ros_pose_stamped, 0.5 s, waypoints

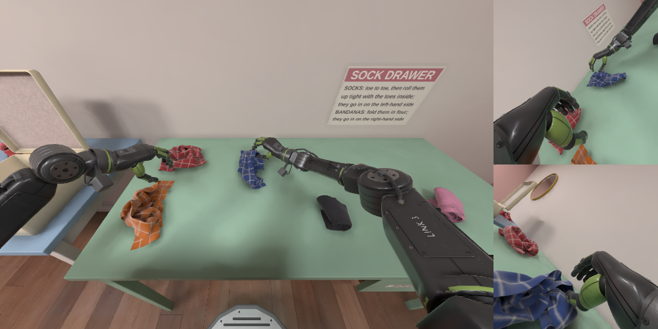R 719 -49 260, 49 56 -67, 44 50 74, 30, tips 15 24 124, 21 69 126, 4 69 125, -13 70 122, -27 72 109. L 480 271 367, 29 -19 -94, -77 54 -35, 47, tips 15 -16 124, 21 -78 126, 4 -78 125, -12 -78 122, -28 -80 109. Base. Head 0 42. Camera 107 2 734, 74 0 -67, 0 -100 0
right_pose: {position: {x: 0.7187, y: -0.0486, z: 0.2603}, orientation: {x: 0.323, y: 0.855, z: 0.381, w: 0.142}}
right_gripper: {position: 0.0298}
right_thumb: {thumb_x: 0.0152, thumb_y: 0.0243, thumb_z: 0.1243}
right_index: {index_x: 0.0207, index_y: 0.0690, index_z: 0.1258}
right_middle: {middle_x: 0.0038, middle_y: 0.0693, middle_z: 0.1253}
right_ring: {ring_x: -0.0130, ring_y: 0.0702, ring_z: 0.1217}
right_little: {little_x: -0.0274, little_y: 0.0720, little_z: 0.1094}
left_pose: {position: {x: 0.4796, y: 0.2707, z: 0.3675}, orientation: {x: -0.454, y: 0.874, z: -0.154, w: 0.086}}
left_gripper: {position: 0.0467}
left_thumb: {thumb_x: 0.0148, thumb_y: -0.0159, thumb_z: 0.1243}
left_index: {index_x: 0.0213, index_y: -0.0777, index_z: 0.1255}
left_middle: {middle_x: 0.0040, middle_y: -0.0775, middle_z: 0.1254}
left_ring: {ring_x: -0.0125, ring_y: -0.0781, ring_z: 0.1217}
left_little: {little_x: -0.0279, little_y: -0.0805, little_z: 0.1094}
base: {forward: 0.0000, left: 0.0000, turn_left: 0.000}
head: {pan: 0.000, tilt: 0.733}

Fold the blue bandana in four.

right_pose: {position: {x: 0.7227, y: -0.0323, z: 0.2581}, orientation: {x: 0.328, y: 0.853, z: 0.380, w: 0.144}}
right_gripper: {position: 0.0297}
right_thumb: {thumb_x: 0.0149, thumb_y: 0.0249, thumb_z: 0.1244}
right_index: {index_x: 0.0211, index_y: 0.0685, index_z: 0.1257}
right_middle: {middle_x: 0.0038, middle_y: 0.0694, middle_z: 0.1252}
right_ring: {ring_x: -0.0130, ring_y: 0.0692, ring_z: 0.1217}
right_little: {little_x: -0.0275, little_y: 0.0714, little_z: 0.1094}
left_pose: {position: {x: 0.4798, y: 0.2705, z: 0.3675}, orientation: {x: -0.453, y: 0.874, z: -0.153, w: 0.086}}
left_gripper: {position: 0.0469}
left_thumb: {thumb_x: 0.0149, thumb_y: -0.0156, thumb_z: 0.1243}
left_index: {index_x: 0.0212, index_y: -0.0778, index_z: 0.1255}
left_ring: {ring_x: -0.0125, ring_y: -0.0776, ring_z: 0.1217}
left_little: {little_x: -0.0278, little_y: -0.0807, little_z: 0.1094}
base: {forward: 0.0000, left: -0.0001, turn_left: 0.000}
head: {pan: 0.003, tilt: 0.733}
